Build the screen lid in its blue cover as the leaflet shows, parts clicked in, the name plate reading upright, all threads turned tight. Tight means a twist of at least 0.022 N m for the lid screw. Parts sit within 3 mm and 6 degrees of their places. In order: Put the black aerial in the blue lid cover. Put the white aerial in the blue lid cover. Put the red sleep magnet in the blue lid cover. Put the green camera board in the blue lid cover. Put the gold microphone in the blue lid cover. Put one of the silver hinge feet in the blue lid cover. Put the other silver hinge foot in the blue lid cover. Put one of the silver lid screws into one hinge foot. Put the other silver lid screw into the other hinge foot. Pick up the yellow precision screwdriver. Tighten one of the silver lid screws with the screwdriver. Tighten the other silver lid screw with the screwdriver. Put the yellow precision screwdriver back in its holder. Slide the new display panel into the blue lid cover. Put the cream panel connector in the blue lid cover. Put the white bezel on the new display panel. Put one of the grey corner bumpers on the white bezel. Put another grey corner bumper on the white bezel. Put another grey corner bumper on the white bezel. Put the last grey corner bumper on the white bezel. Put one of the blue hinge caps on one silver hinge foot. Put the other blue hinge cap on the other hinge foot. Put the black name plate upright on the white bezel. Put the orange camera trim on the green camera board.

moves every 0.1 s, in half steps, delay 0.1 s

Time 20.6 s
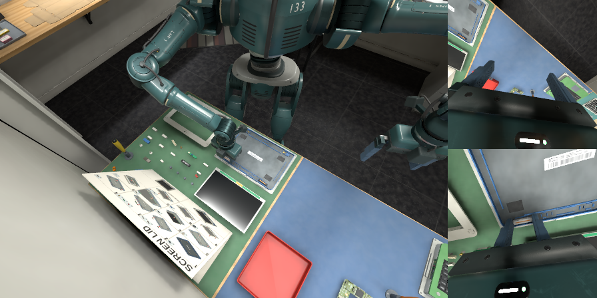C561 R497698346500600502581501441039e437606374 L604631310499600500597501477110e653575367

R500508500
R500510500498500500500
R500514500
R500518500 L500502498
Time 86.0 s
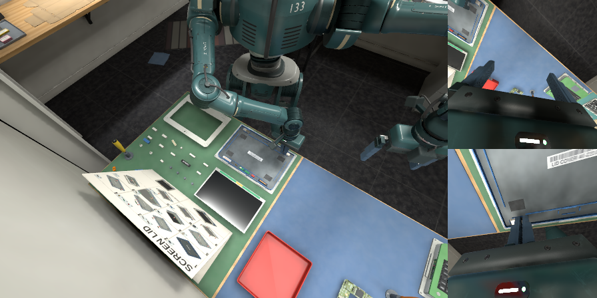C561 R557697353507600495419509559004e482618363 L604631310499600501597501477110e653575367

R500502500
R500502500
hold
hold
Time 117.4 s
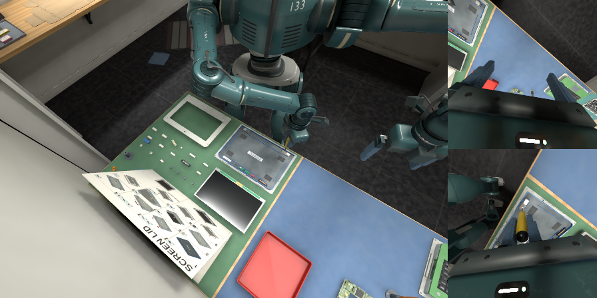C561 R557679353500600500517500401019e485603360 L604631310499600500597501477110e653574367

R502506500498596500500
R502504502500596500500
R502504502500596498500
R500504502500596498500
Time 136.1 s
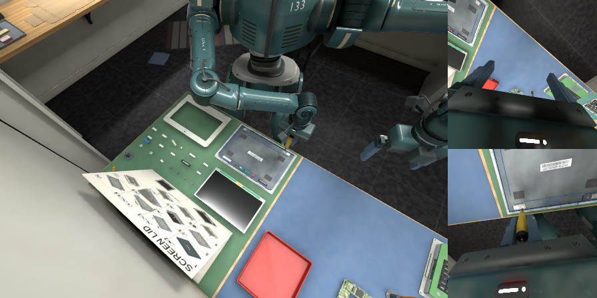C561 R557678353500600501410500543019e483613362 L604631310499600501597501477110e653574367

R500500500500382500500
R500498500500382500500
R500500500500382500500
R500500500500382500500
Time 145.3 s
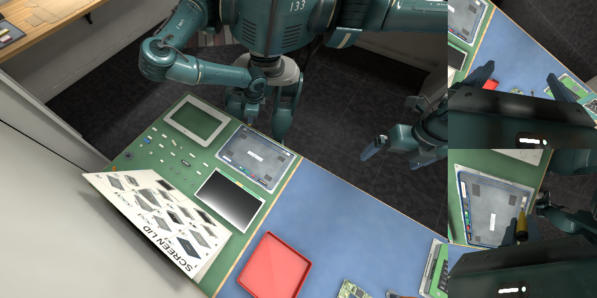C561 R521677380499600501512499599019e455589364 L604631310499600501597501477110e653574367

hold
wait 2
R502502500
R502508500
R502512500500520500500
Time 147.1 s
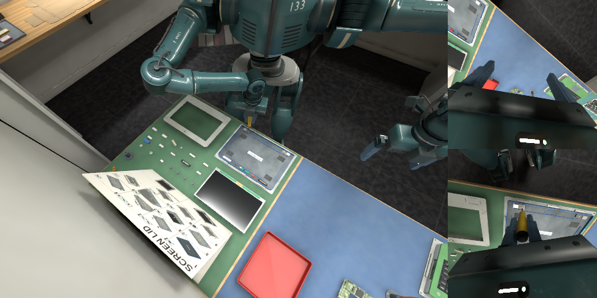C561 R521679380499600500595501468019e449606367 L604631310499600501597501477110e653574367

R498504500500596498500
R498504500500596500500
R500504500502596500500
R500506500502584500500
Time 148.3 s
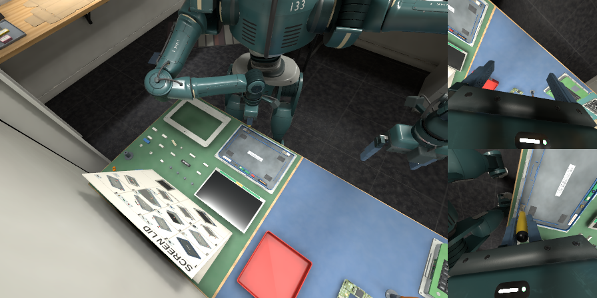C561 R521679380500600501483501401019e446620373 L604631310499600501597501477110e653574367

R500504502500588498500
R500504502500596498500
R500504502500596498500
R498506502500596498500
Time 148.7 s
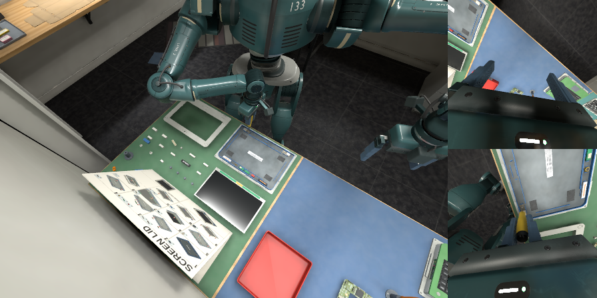C561 R521679380500600500431500428019e446626376 L604631310499600501597501477110e653574367

R498504500502596500500
R500504498502596500500
R500504498502596500500
R500506498500596500500
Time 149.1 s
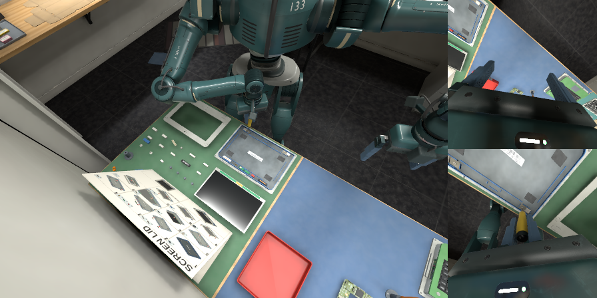C561 R521679380500600501401500490019e446634381 L604631310499600501597501477110e653574367

R502504500500596500500
R502504500500596500500
R500504500500596500500
R500504500500596500500
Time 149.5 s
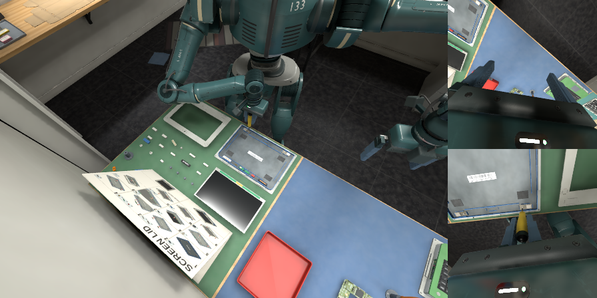C561 R521679380500600501418500557019e448642386 L604631310499600501597501477110e653574367

R500504500500572500500
R500504500500534500500
hold
hold
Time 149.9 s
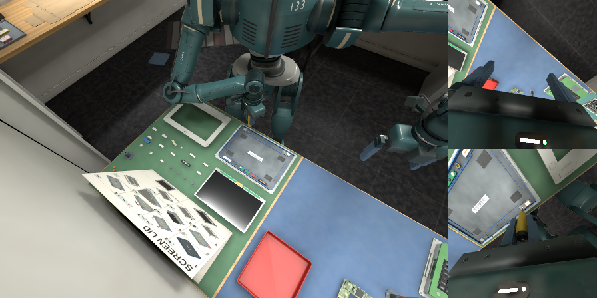C561 R521679380500600500456500590019e450647391 L604631310499600501597501477110e653574367

R500496500
R500492500500492500500e492478481
R502492498500450498500e475426442
R500498500500406500500e472404430
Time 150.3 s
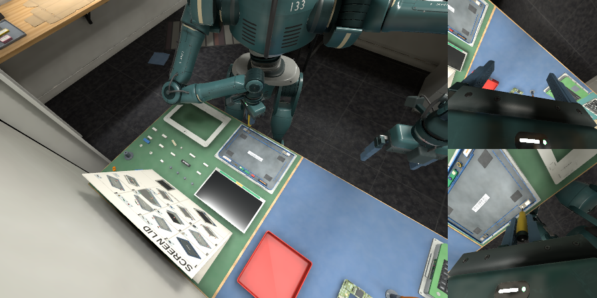C561 R521678380500600500450500587019e450645389 L604631310499600501597501477110e653574367

R498500500500386500500
R500500500502382500500
R500500500500382500500
R500500500500384500500
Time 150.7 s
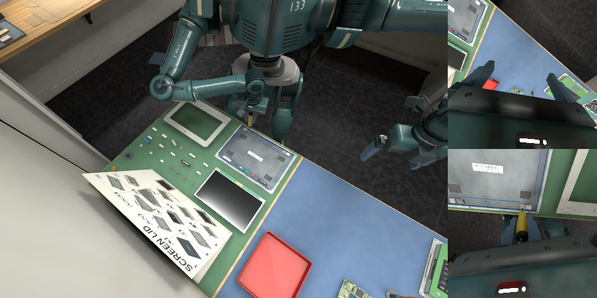C561 R521678380500600501402500521019e446630378 L604631310500600501597501477110e653574367

R500498500500382500500e498454476
R498498500500382500500
R498500500500382500500
R500500502500382500500e501476490
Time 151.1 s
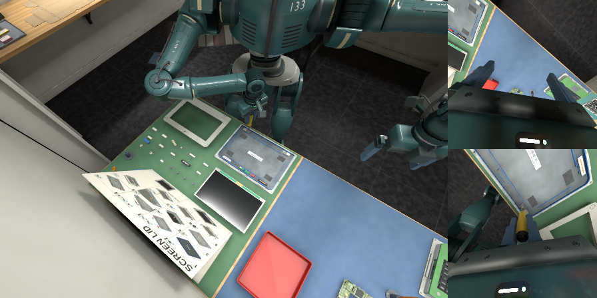C561 R521678380500600500421500438019e446620373 L604631310499600501597501477110e653574367

R500500500500382500500
R500500500502382500500
R500500500500382500500
R500498500500382500500
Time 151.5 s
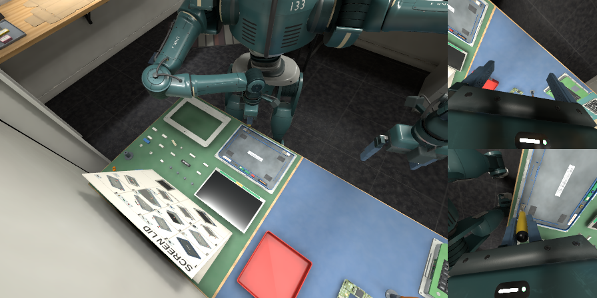C561 R521678380500600501497501400019e446614371 L604631310500600501597501477110e653574367

R500498500500382500500
R500500498500384500500
R500500498500382500500
R500500500500380500500
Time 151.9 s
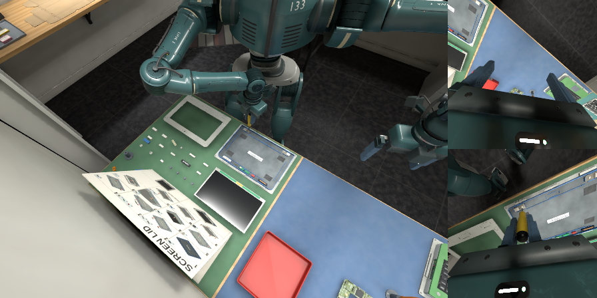C561 R521678380500600501575500434019e448607368 L604631310500600501597501477110e653574367

R500500500500382500500
R500500500500382500500
R500500500500382500500
R500500500500382502500
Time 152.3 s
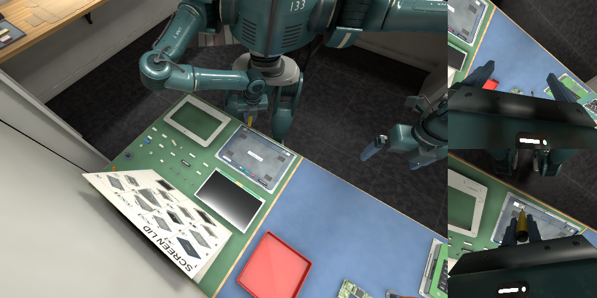C561 R521678380500600501600500505019e450599366 L604631310499600501597501477110e653574367

R500498500500382502500
R500498500500382500500
R500500500500384500500
R500500500500390500500
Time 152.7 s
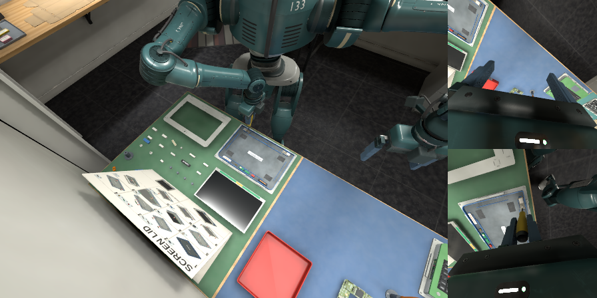C561 R520678380500600500550500586019e453593364 L604631310499600501597501477110e653574367

R500500500500430500500e514476497
R502500498500474500500
hold
R500498500
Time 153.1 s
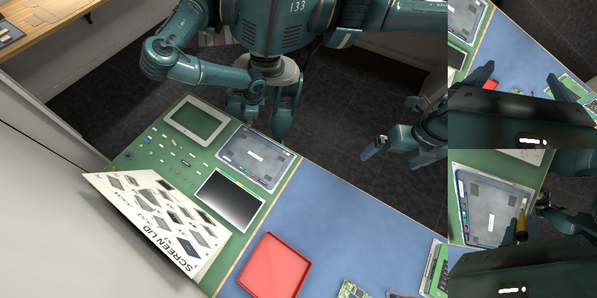C561 R521678380500600500511500599019e456588363 L604631310499600501597501477110e653574367

hold
R500504500
R500508500500506500500
R500510500500538500500
R500508500500574500500
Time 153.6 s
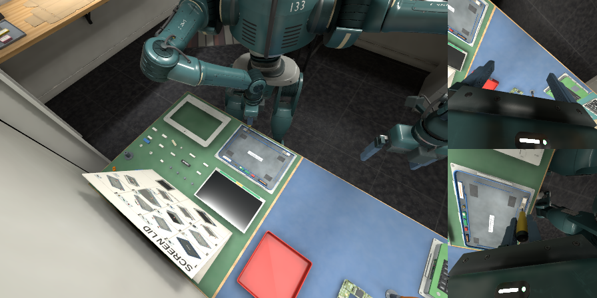C561 R521679380500600500516500599019e456589363 L604631310499600501597501477110e653574367

R500508500500592500500
R498508500500596498500
R498506500500596498500
R500504498502596500500
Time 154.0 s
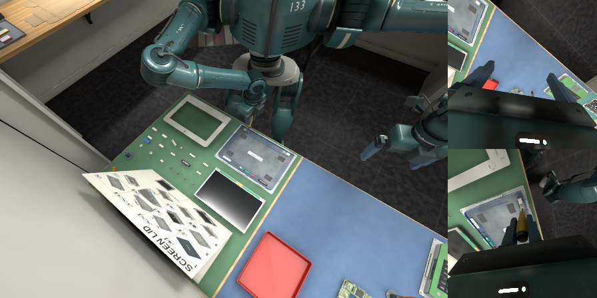C561 R521679380500600500574500568019e454594364 L604631310499600500597501477110e653574367

R500504498502596500500
R500504500500596500500
R500504502498596500500
R500506502500598498500
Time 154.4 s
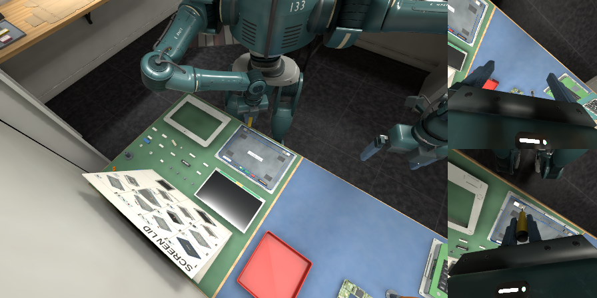C561 R521679380499600501600501504019e451600365 L604631310499600501597501477110e653574367

R498504502500598498500
R498504502500596498500
R498504502502596500500
R498504500502596500500
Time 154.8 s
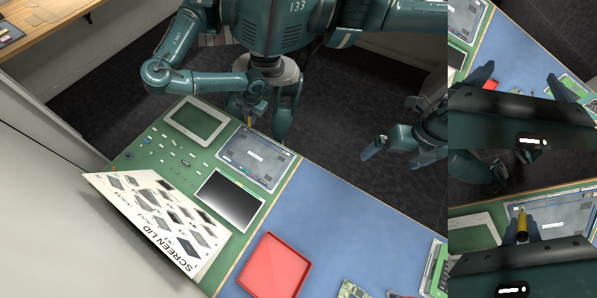C561 R521679380500600500578500437019e448607368 L604631310499600501597501477110e653574367

R500504500502596500500
R500506500500596500500
R500506500500596500500
R502506498500596500500
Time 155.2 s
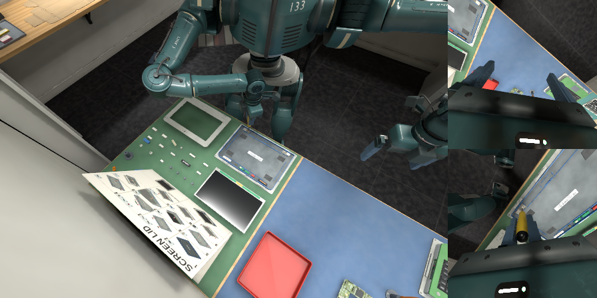C561 R521679380500600500518501402019e447613370 L604631310499600500597501477110e653574367

R502504500500598500500
R502504500500596498500
R500504502500596498500
R500504502500596498500
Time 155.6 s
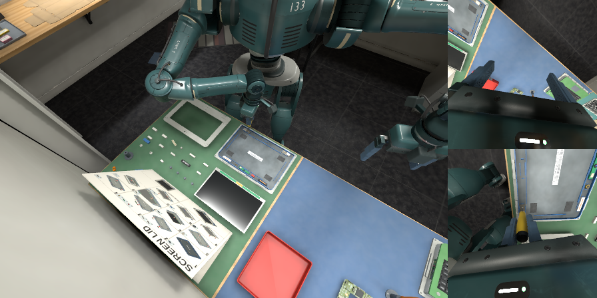C561 R521679380500600501449501414019e446621373 L604631310499600501597501477110e653574367

R500504502500596500500
R500504502500596500500
R498504500500596500500
R498504498500596498500
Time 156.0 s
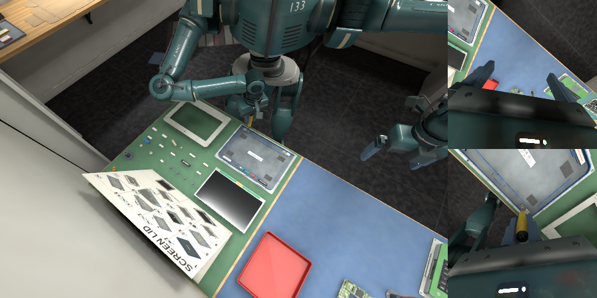C561 R521679380500600500405500468019e446628377 L604631310499600501597501477110e653574367

R500506498502596500500
R500506498500596500500
R500504500500596500500
R500504500500598500500
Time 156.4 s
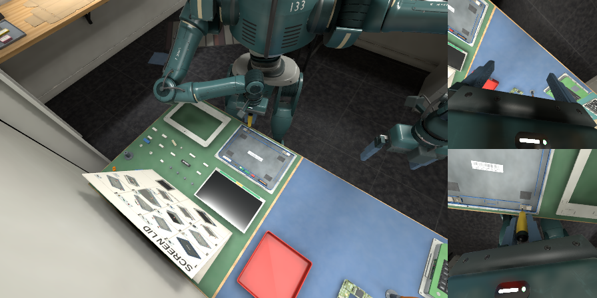C561 R521679380500600501407500537019e446636382 L604631310499600500597501477110e653574367

R500504500500596500500
R500504500500592500500
R500504500500564500500
R500504500500528500500
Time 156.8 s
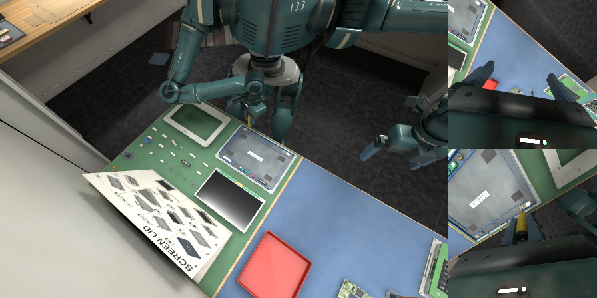C561 R521679380500600500451500587019e448644388 L604631310499600501597501477110e653574367

hold
hold
R500496500e498494494
R500494500500492500500e493478483
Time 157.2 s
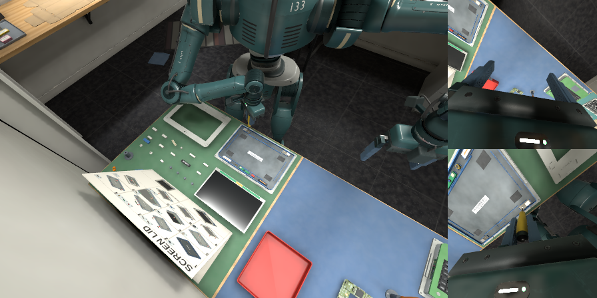C561 R521679380500600500456500590019e449645389 L604631310499600501597501477110e653574367

R500494500500450500500e482440455
R500498500500406500500e480428449
R500500500502388500500
R500498500502384500500
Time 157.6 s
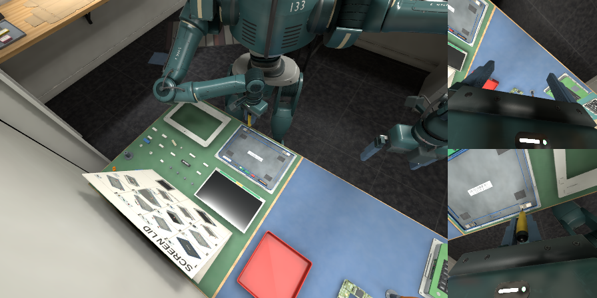C561 R521678380500600500420500561019e447635381 L604631310499600501597501477110e653574367

R500498500500382500500
R500500500500382498500
R500500500500382500500
R498500500500382500500
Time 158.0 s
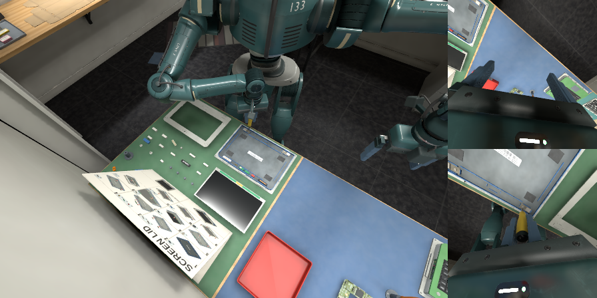C561 R521678380500600501402500478019e446626376 L604631310499600501597501477110e653574367

R500500500500382500500
R500500500500382500500
R500498500500382500500e503472488
R500498500502382500500
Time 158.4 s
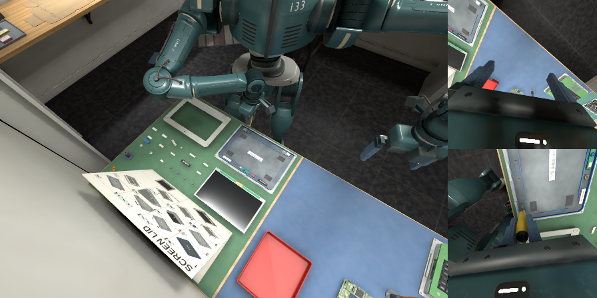C561 R521678380500600500455500411019e446618372 L604631310499600501597501477110e653574367

R500500500502382500500
R500500500500384500500
R498500500500382500500
R498500500500382500500
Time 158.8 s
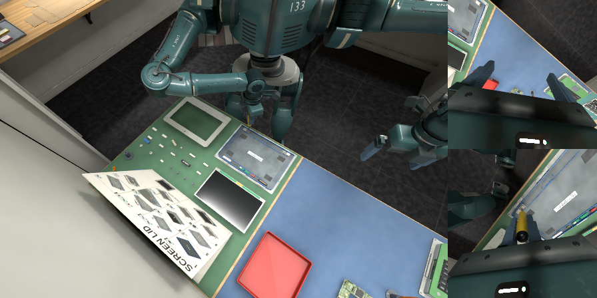C561 R521678380500600501540501408019e447611369 L604631310499600501597501477110e653574367

R500500500500382500500
R502498500500382500500
R500498498500382500500
R500500498500382500500
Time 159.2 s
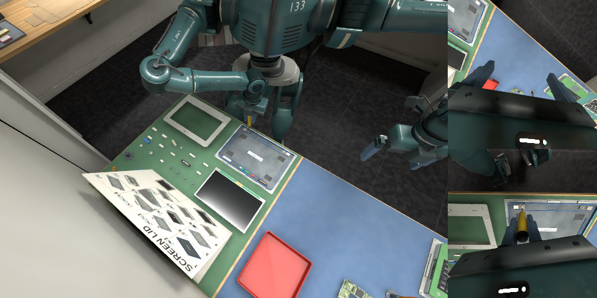C561 R521678380500600500596500473019e449604367 L604631310499600501597501477110e653574367

R500500500500382500500e515462491
R500500500500382500500
R500500500500382500500
R500500500500382500500
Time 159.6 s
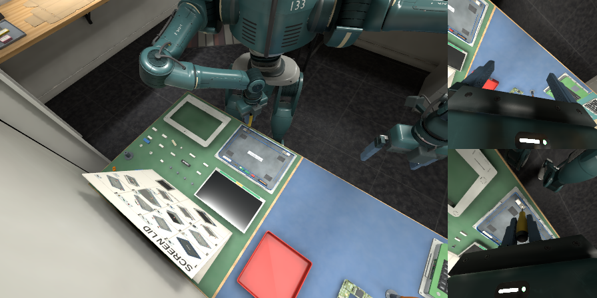C561 R520678380500600500583500556019e452596365 L604631310500600501597501477110e653573367

R500498500500382500500
R502498500500390500500
R500500500500430502500
R500500500
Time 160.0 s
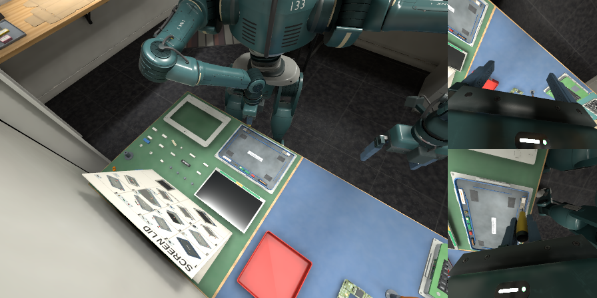C561 R521678380500600501515499599019e455589364 L604631310499600501597501477110e653574367

R500500500500496500500
hold
hold
hold
R500504500
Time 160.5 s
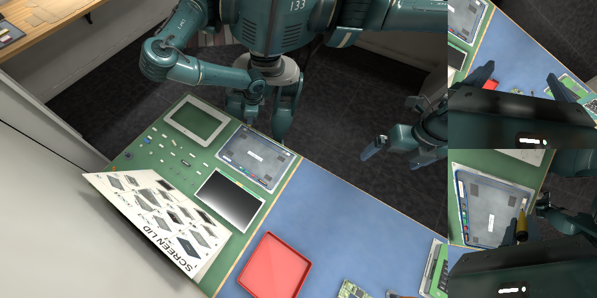C561 R520678380500600501511499599019e456589363 L604631310499600501597501477110e653574367

R500508500500506500500
R500510500500540500500
R500508500500574500500
R500508500500592500500
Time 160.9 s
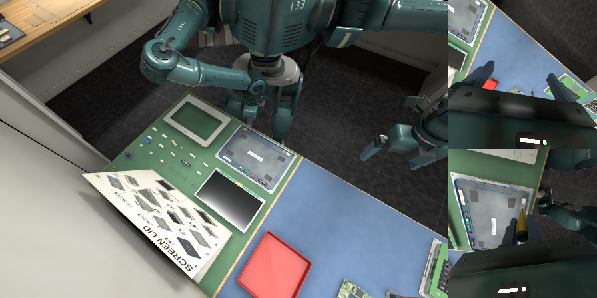C561 R521679380499600500530500595019e455590363 L604631310499600500597501477110e653574367

R500508500500596498500
R500506500500596498500
R500504500500598498500
R500504500500596498500
